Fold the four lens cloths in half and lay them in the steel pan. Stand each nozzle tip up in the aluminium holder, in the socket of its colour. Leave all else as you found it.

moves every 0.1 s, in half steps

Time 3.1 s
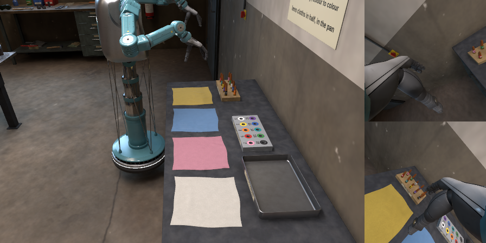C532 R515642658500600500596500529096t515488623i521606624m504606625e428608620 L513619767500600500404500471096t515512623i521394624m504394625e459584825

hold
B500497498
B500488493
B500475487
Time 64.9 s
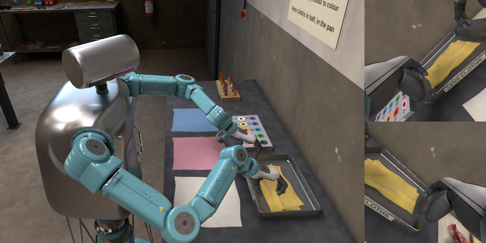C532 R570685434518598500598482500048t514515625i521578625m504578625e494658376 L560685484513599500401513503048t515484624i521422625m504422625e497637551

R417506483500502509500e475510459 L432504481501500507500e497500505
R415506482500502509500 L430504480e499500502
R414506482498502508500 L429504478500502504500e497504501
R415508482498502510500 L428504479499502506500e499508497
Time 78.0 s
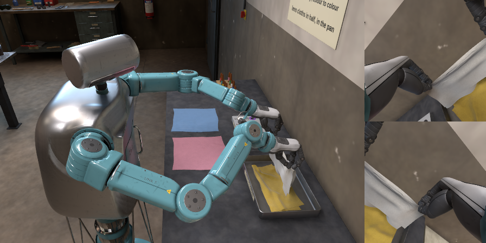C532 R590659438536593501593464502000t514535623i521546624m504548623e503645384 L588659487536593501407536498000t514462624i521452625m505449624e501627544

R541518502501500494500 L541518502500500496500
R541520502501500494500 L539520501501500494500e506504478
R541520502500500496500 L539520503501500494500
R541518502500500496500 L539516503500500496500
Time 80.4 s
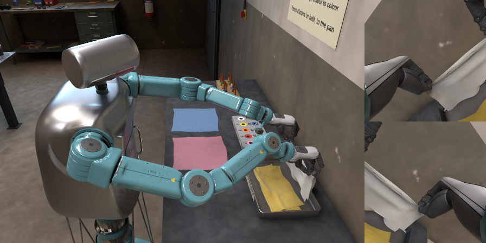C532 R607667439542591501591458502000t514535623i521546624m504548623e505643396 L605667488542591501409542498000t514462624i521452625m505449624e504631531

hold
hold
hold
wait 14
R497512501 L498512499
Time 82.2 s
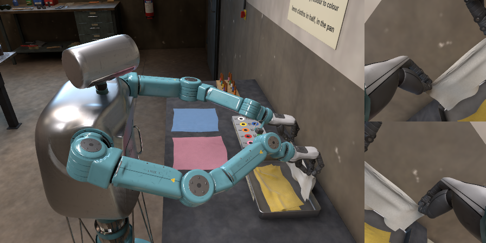C532 R607667439542591501591458502000t514535623i521546624m504548623e505643396 L605667488542591501409542498000t514462624i521452625m505449624e504631531

R494524499 L494524499
R489530499t502508498 L489530499
R487528500 L487528500
R483526499 L483526499
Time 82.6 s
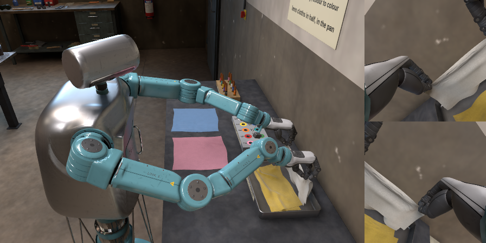C532 R605672439542591501591458502000t514535623i521546624m504548623e504646395 L603672488542591501409542498000t514462624i521452625m505449624e503634533

R478526499 L480524500
R475524497e491518478 L476524500
R472524498499500502500 L474524499
R472522498500500504500 L472522498501500503500e493506519
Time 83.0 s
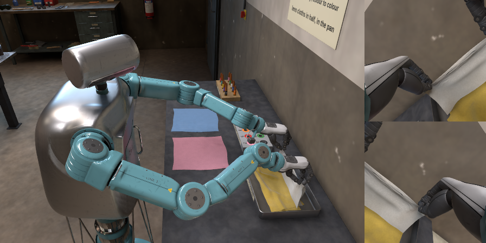C532 R600677439542591501591458502000t514535624i521546624m504548623e501651391 L598677487542591501409542498000t514462624i521452625m505449624e502637536

R470522499 L470522499500500504500
R470522499500500504500 L470522499499500506500
R470524499499500506500 L469524501499500506500
R471524500498500508500 L470524499500500509500
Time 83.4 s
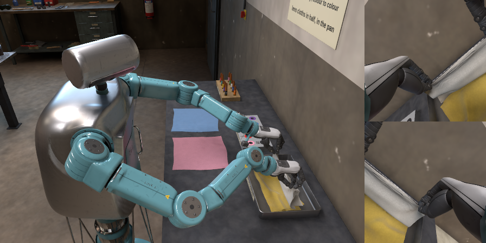C532 R593682439539592501592461502000t514535624i521546624m504548623e499655387 L591682487539592501408539498000t514462624i521452625m505449624e500639540

R471526500499500511500 L472526498499500511500
R474526499501500512500 L474528499499500513500
R477528498500500513500 L476528500499500513500
R477528498499498513500 L478526501501500512500
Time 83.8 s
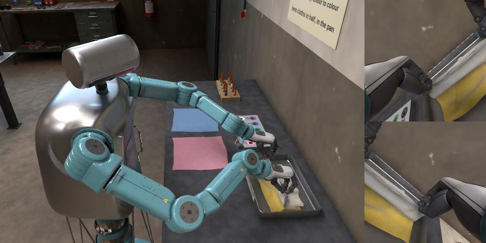C532 R587688439531595501595469502000t513535624i521546624m504548623e497657386 L585688487531595501405531497000t514462624i521452625m505449624e499641542

R478526499499500513500 L478526499501500512500
R480528500499500513500 L481528498499500513500
R482528500499500513500 L483528499499500513500e500500500
R483528499499500511500 L485526499500500513500
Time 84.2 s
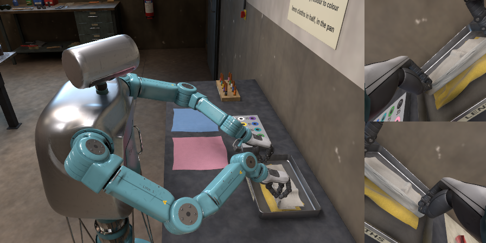C532 R583694438523597501597477503000t513535623i521546624m504548623e496659385 L581694487523597500403523497000t514462624i521452625m505449624e499642542

R485526499499500511500 L485524499501500512500
R486524498501500512500 L483526499499500511500
R487522500499500511500e501498498 L485524499499500511500
R492514498499500506500 L491514500
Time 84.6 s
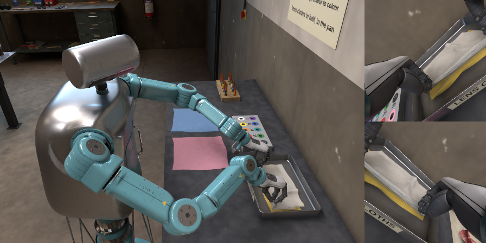C532 R579700438515599501599485503000t513535623i521546624m504548623e496660385 L577699487514599501401514497000t514462624i521452625m505449624e499643541

R498504499
hold
hold
hold
R496500500500500504500 L497500501498500504500
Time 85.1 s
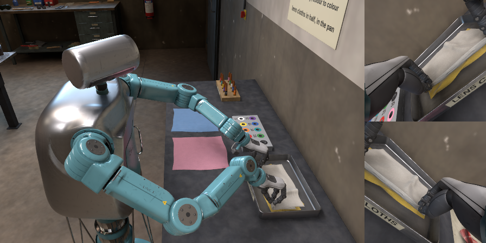C532 R579700438514599500599486503000t513535623i521546624m504548623e496659385 L577700487514599501401514498000t514462624i521452625m505449624e499644541

R491502500500500509500 L494502499499500506500
R491502500500500509500 L491502500500500509500
R492502498498500508500 L492502498500500509500
R494500499 L496500500499500506500
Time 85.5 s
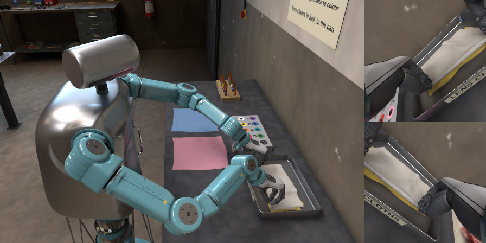C532 R577701438508600500600492503000t513535623i521546624m504548623e496659386 L575700487508600500400508497000t514462624i521452625m505449624e499643541

R497500501501500503500
hold
hold
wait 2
Ri499495498 Lt503489497i499506498
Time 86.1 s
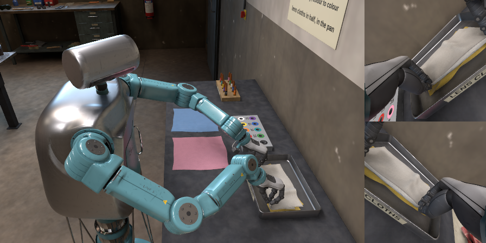C532 R576701438507600501600493503000t513535623i521546624m504548623e496659386 L575700487507600500400507497000t514462624i521452625m505449624e499643541

Rt502503499i500502500m500505501 Lt502495498i500500499m499497500
Rt502498501i500512502m500511502 Lt502503500i500491501m499492501
Rt502496501i500515502m500513502 Lt502508500i500489500m500490501
Rt502496501i500517501 Lt502509501i500486500m500492501
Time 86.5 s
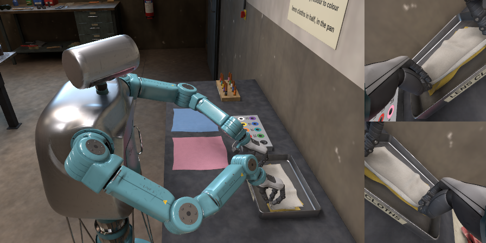C532 R576701438507600501600493503007t515534624i521553626m504558625e496659386 L575700487507600500400507497006t515464624i521444626m504442625e499643541

Ri500511500 Lt500506501i500492500
Ri500504499 Lt500502500i500497500
Li500501500
hold
L500498500
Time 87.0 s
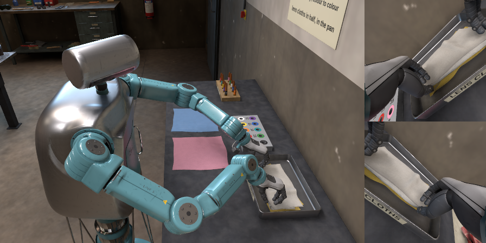C532 R576701438507600501600493503016t515531625i521562625m504562626e496659386 L575700487507600500400507497017t515469624i521437625m504438625e499643541

R501498498
hold
hold
hold
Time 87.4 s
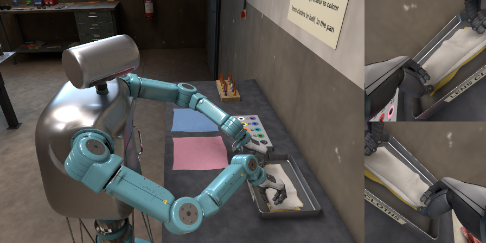C532 R577700438507600501600493503016t515531625i521562625m504562626e496659386 L575700487507600500400507497016t515469624i521438625m504438625e499643541

R496488500 L498486499
R491474500 L496472498
R489464499 L492464498
R488464501 L488466501
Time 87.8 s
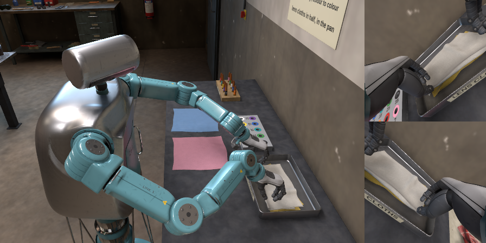C532 R575695438507600501600493503016t515531625i521562625m504562626e496658384 L573694486507600500400507498016t515469624i521438625m504438625e499641543

R487462500 L487464500
R483462499 L483462499e502478514
R481464498 L481464498
R478468499 L480468500
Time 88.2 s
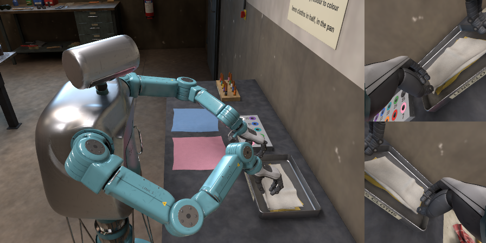C532 R571687438507600501600493503016t515531625i521562625m504562626e497656382 L570687486507600500400507497016t515469624i521438625m504438625e499637546

R480470500 L480470500
R482474500 L482472500
R489484499 L489484499
hold
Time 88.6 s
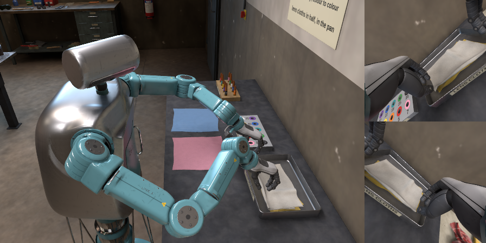C532 R568682438507600501600493503016t515531625i521562625m504562626e497655380 L567682487507600500400507497016t515469624i521438625m504438625e499635548

hold
hold
R476500518t500498500i500502500m500502500 L476500518t500503500i500497500m500497500
R453500533t500492500i500508500m500508500e497506507 L453500533t500509500i500491500m500491500
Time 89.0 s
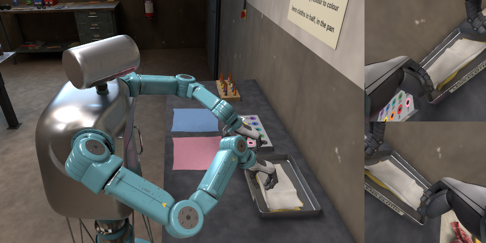C532 R565683440507600501600493503018t515530625i521563625m504563626e497656381 L563682489507600500400507498019t515470624i521436625m504436625e498635550

R442498543t500487500i500513500m500513500 L442500543t500514500i500486500m500486500
R442498543499500502500t500486500i500514500m500514500 L442500543501500503500t500513500i500487500m500487500
R439502544 L439502544
R439502546 L437502545e462492557
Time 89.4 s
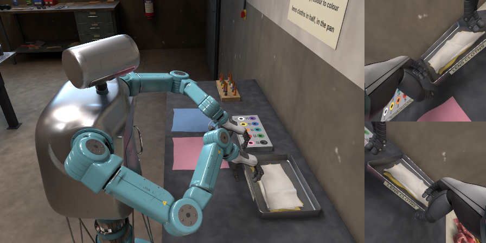C532 R552682450506600501600494503047t515516625i521578625m504578626e496658384 L551682498506600500400506498047t515484624i521422625m504422625e491636562

R435502549499500502500 L436502552
R437502554498500504500 L437504554500498504500
R442508563 L440510562
R445516569e500508557 L445514569
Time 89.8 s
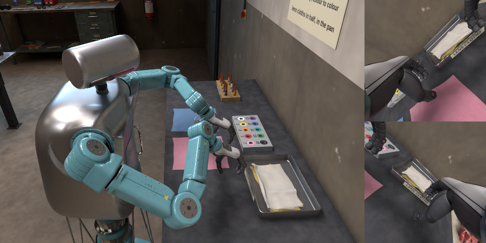C532 R539684462505600500600495503049t515515625i521578625m504579626e495662393 L537684511505600500400505497048t515485624i521422625m504421625e480634575

R446518572499500502500 L447518570501500503500
R447516570500500504500 L447518570500500504500
R448516568 L447516570
R448516568 L450516569
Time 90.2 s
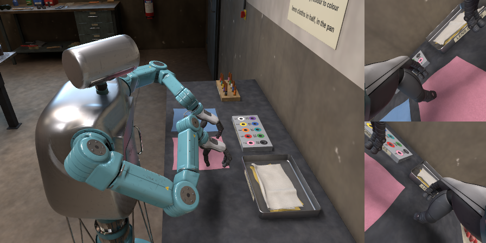C532 R528687477503600500600497503049t515515625i521578625m504579626e494664406 L526687526503600500400503497048t515485624i521422625m504421625e464632587

R451516567499500502500e499490555 L452516566501500503500
R453516562e508474548 L453516562500500504500
R458522556501500503500e509472542 L458524557
R462530553e505476537 L460532552
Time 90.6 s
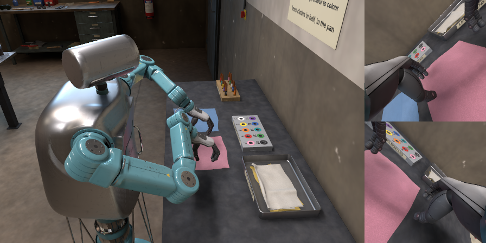C532 R518692491502600500600498503049t515515625i521578625m504579626e494660417 L516692539502600500400502497048t515485624i521422625m504421625e448627594

R464534549501498503500e504476539 L462534548499500502500
R468532545e503476537 L466532544500500504500
R481520526499500502500e500486524 L478522527
R494506508e498496508
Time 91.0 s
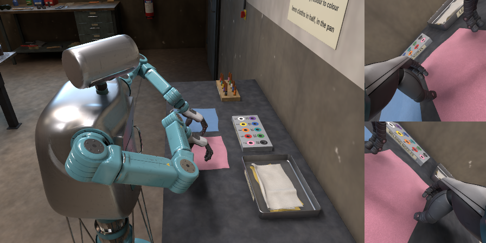C532 R513697498501600499600499503049t515515625i521578625m504579626e495656425 L511697547500600500400500497048t515485624i521422625m504421625e438624596

Re501500498 L500500500
hold
R500502500 L500500500
R500508500 L500508500
